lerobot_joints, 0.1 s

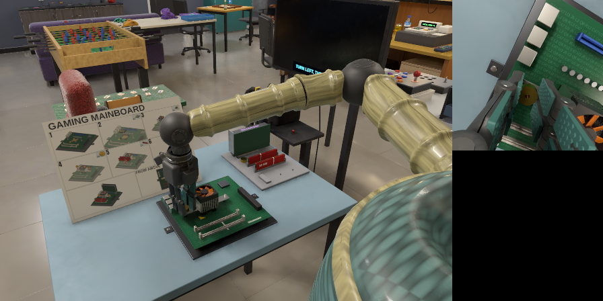R joints 100 27 76 103 -83 -79 -116, 705 20 68, 0 0 -100, 19 -98 0, 21. Torso joints 600. Base. Camera 15 281 651, 75 -44 -49, -51 -86 -1
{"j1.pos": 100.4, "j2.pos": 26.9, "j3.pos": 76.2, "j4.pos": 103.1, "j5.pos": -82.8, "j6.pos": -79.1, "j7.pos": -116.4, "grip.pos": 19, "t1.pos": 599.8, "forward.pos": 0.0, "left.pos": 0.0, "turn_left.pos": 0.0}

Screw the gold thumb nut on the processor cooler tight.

{"j1.pos": 101.0, "j2.pos": 26.7, "j3.pos": 75.4, "j4.pos": 103.2, "j5.pos": -82.4, "j6.pos": -78.5, "j7.pos": -90.9, "grip.pos": 11, "t1.pos": 599.0, "forward.pos": 0.2, "left.pos": 0.0, "turn_left.pos": 0.0}
